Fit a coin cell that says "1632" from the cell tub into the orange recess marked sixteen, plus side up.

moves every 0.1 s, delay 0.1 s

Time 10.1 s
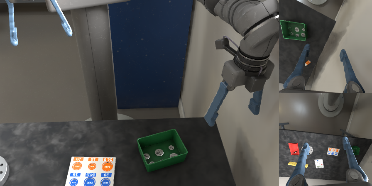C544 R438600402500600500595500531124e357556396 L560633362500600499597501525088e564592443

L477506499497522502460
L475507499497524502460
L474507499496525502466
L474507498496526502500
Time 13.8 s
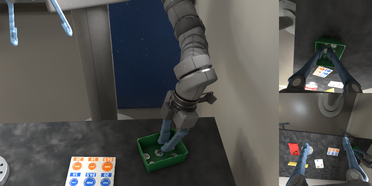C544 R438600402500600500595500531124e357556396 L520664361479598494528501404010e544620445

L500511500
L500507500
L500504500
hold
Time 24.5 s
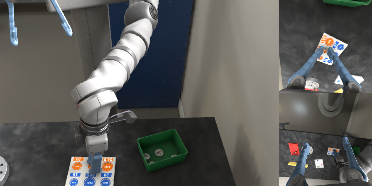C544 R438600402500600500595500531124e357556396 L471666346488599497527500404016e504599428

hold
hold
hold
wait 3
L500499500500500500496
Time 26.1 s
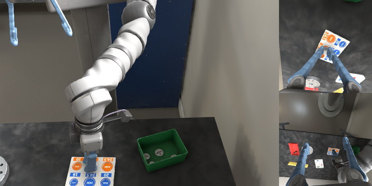C544 R438600402500600500595500531124e357556396 L468666347488599497527500404011e502599428

hold
hold
L500501500
L500502500
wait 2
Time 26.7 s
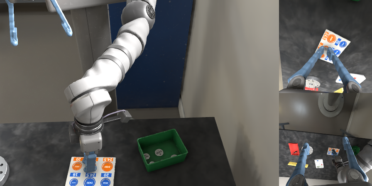C544 R438600402500600500595500531124e357556396 L467666347488599497527500404011e501599428

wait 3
L500500499
L500501499500500500510
L500500499500500500504
hold
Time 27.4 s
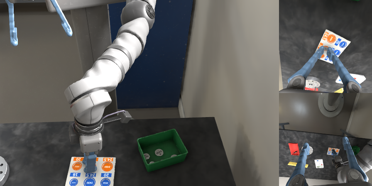C544 R438600402500600500595500531124e357556396 L467666347488599497527500404011e501598428

hold
hold
hold
hold
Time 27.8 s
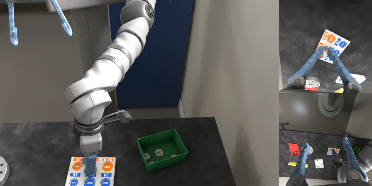C544 R438600402500600500595500531124e357556396 L467666347488599497527500404015e501598428

L500498500
L500495500
L500488500
L500479500
L500463500
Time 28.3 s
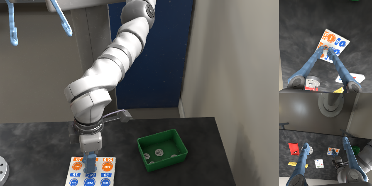C544 R438600402500600500595500531124e357556396 L467664347488599497527500404015e502598428

L500449500500501500535
L500444500
L500449500
L500463500
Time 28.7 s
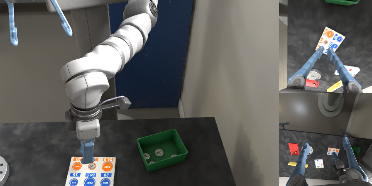C544 R438600402500600500595500531124e357556396 L467649346488599496526499403015e504594427

L500477501
L500487501
hold
L500498500
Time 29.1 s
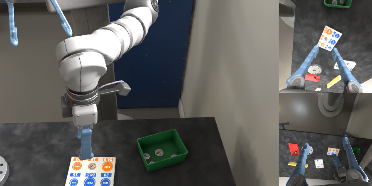C544 R438600402500600500595500531124e357556396 L467642347488599497526500403050e504592426

hold
hold
hold
hold
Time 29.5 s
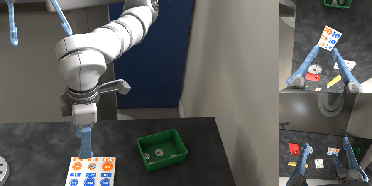C544 R438600402500600500595500531124e357556396 L468641347488599497526500403050e504591426

hold
hold
hold
hold
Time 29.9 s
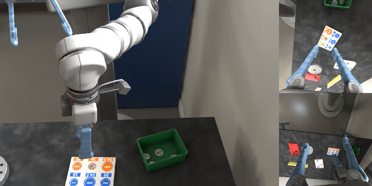C544 R438600402500600500595500531124e357556396 L468641347488599497526500403050e504591426

hold
hold
hold
hold
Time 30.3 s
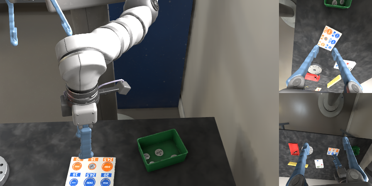C544 R438600402500600500595500531124e357556396 L468641347488599497526500403050e504591426

done
